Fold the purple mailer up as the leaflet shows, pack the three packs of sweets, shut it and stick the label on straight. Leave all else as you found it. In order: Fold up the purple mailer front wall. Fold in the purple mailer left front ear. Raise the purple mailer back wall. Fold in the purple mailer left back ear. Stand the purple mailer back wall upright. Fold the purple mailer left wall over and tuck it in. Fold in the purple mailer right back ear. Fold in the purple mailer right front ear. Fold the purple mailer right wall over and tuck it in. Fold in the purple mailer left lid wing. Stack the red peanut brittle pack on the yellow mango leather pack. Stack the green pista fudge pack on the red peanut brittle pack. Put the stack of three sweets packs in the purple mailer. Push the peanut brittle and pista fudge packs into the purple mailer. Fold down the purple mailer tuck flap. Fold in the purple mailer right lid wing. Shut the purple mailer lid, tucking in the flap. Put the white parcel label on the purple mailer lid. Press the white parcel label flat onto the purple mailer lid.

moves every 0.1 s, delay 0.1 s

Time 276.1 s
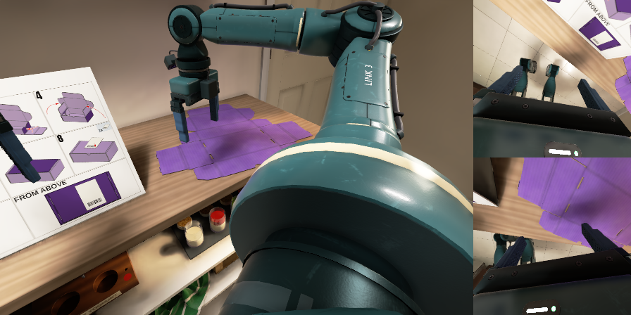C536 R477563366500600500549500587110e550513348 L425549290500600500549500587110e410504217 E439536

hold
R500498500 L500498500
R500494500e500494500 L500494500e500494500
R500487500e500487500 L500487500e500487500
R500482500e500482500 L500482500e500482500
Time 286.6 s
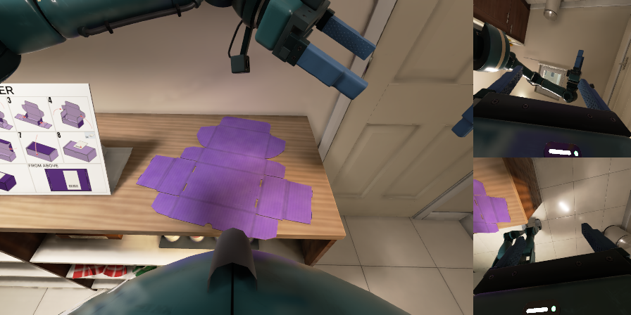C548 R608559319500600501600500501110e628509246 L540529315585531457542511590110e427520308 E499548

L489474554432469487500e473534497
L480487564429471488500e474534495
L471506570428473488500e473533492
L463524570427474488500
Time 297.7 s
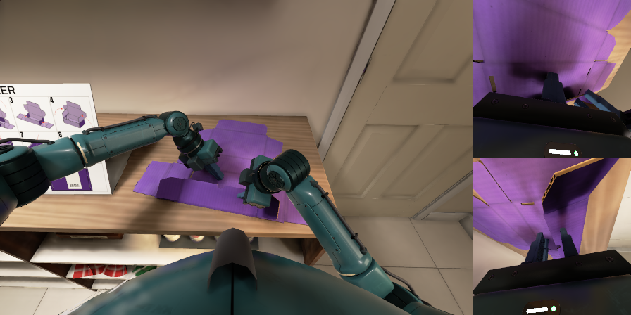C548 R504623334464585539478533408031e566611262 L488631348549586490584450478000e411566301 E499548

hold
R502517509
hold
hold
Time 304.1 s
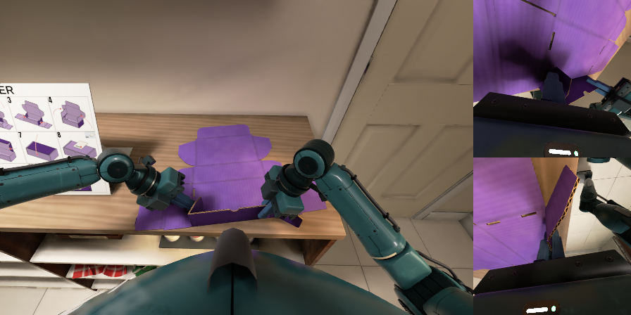C548 R516625315462592496511500401002e582605266 L469626319563578505577437511000e377559270 E499548

L475494522502500503540e497490500
L480493536499501513540
L484494541496501522540
R501506500 L489497542495500530540
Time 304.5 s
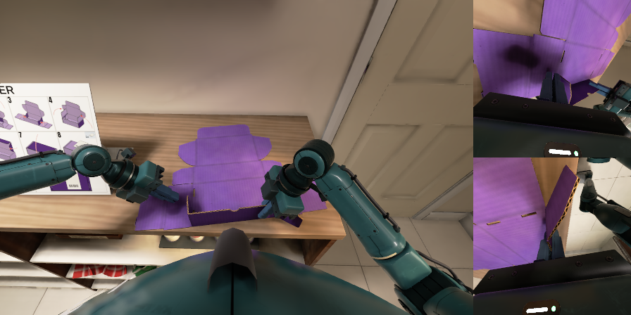C548 R516625315462593496511500401002e582605266 L458624330553584507584446509012e380556277 E499548

R501507500 L494499540496499533533
R501508500 L498498532497499528500
L499498522498500520500
L499500511499500511500
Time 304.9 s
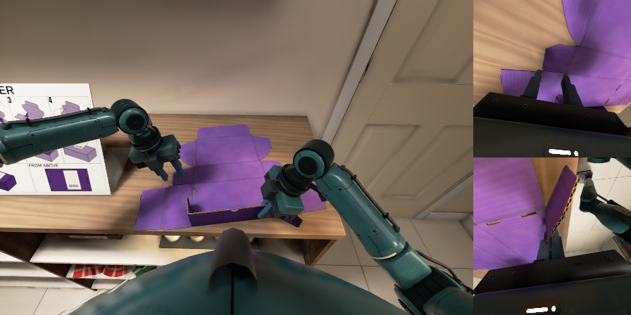C548 R515625315462593496511501401002e581605266 L456623344518598502598482512043e392552292 E499548

L500500504
hold
hold
L501510504
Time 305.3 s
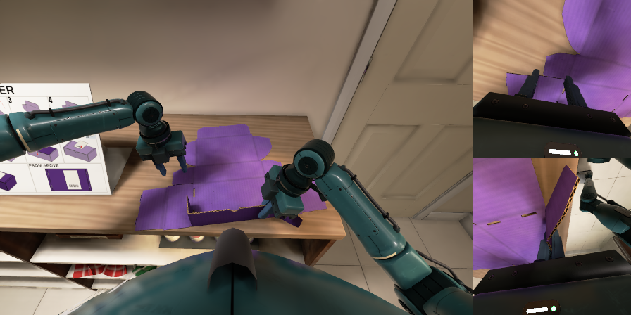C548 R516625316462593496511501401002e582605266 L456623347508600501599492512049e397552296 E499548

L501519508e507505504
Re503499499 L501522507
L501518506
L501514504
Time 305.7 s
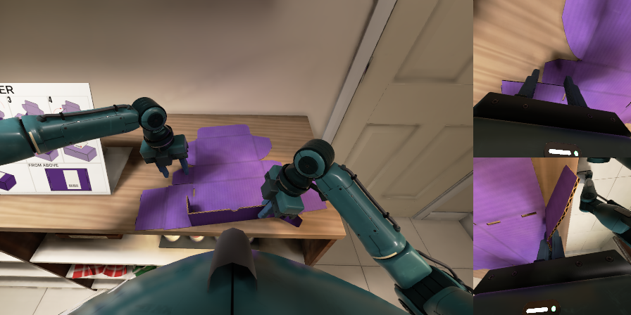C548 R516625315462593496511501401002e582605267 L456629349508600501599492512049e399553298 E499548

L501509502
hold
hold
hold
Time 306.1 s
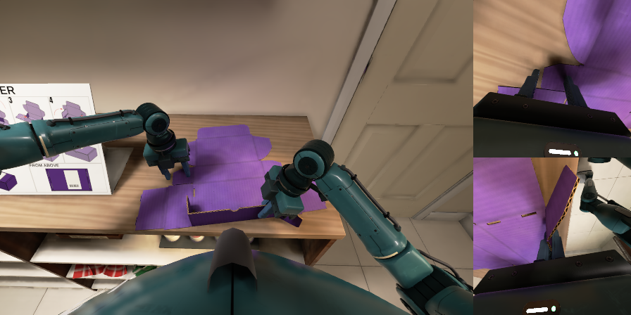C548 R516625316462593497511501401002e582605267 L456632350508600501599492512050e401555299 E499548

L504502500500499499500
L507500499
L509499499
L507499500
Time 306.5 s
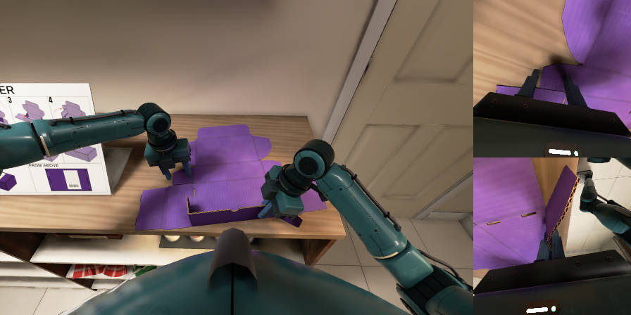C548 R516625315462593496511501401002e582605267 L458632349508600501599492513050e402555299 E499548

L505500501
L506499500
L506496500
L506493500500500498500
